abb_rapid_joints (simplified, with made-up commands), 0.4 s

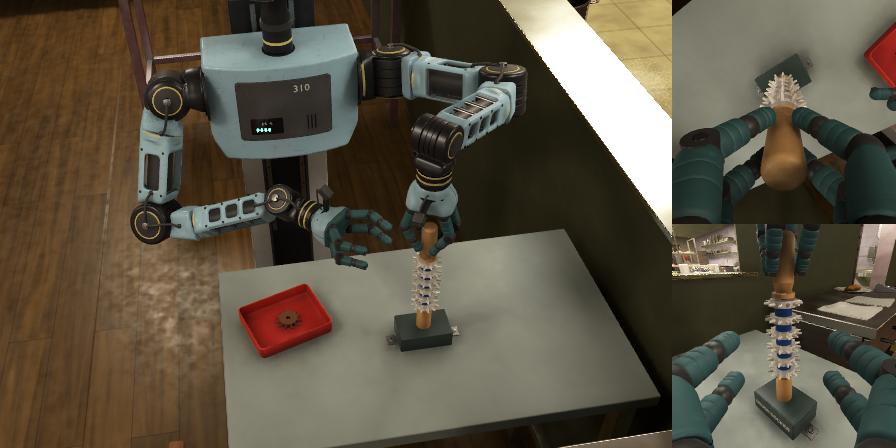R joints 18 19 -63 122 -29 -35 140, 423 130 188, 71 70 -1, 70 -71 0, 66, tips 19 -41 131, 19 41 131, -19 41 131, -19 -42 131. L joints 106 44 -89 88 -79 102 -76, 509 214 263, 0 -1 -100, -52 -86 1, 11, tips 18 13 131, 19 -14 131, -19 -14 131, -19 14 131. Torso joints 626. Base. Camera 1501 -85 1200, -75 10 -66, 16 99 -3
T_ROB_R: MoveAbsJ [18.0,19.0,-63.4,122.3,-28.7,-34.7,139.7], v10, fine, tool0;
T_ROB_R: g_MoveTo 66.0;
T_ROB_R: Set_thumb [18.8,-41.0,130.9];
T_ROB_R: Set_index [18.6,41.2,130.8];
T_ROB_R: Set_middle [-18.6,41.0,131.1];
T_ROB_R: Set_ring [-18.6,-41.6,131.2];
T_ROB_L: MoveAbsJ [105.6,43.7,-88.5,87.8,-78.8,102.4,-75.6], v10, fine, tool0;
T_ROB_L: g_MoveTo 11.1;
T_ROB_L: Set_thumb [18.4,13.4,131.3];
T_ROB_L: Set_index [18.6,-13.9,131.3];
T_ROB_L: Set_middle [-18.6,-13.8,131.5];
T_ROB_L: Set_ring [-18.6,13.7,131.3];
Set_torso [625.5];
Set_base [0.0,0.0,0.0];

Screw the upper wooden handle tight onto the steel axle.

T_ROB_R: MoveAbsJ [18.0,19.0,-63.4,122.2,-28.7,-34.6,139.7], v10, fine, tool0;
T_ROB_R: g_MoveTo 66.5;
T_ROB_R: Set_thumb [18.8,-41.7,130.8];
T_ROB_R: Set_index [18.6,41.3,131.6];
T_ROB_R: Set_middle [-18.6,41.2,131.4];
T_ROB_R: Set_ring [-18.6,-41.8,131.3];
T_ROB_L: MoveAbsJ [108.2,43.7,-91.9,88.3,-77.3,100.8,-10.0], v40, fine, tool0;
T_ROB_L: g_MoveTo 10.8;
T_ROB_L: Set_thumb [18.4,13.3,131.3];
T_ROB_L: Set_index [18.6,-14.4,131.1];
T_ROB_L: Set_middle [-18.6,-13.1,131.5];
T_ROB_L: Set_ring [-18.6,13.3,131.4];
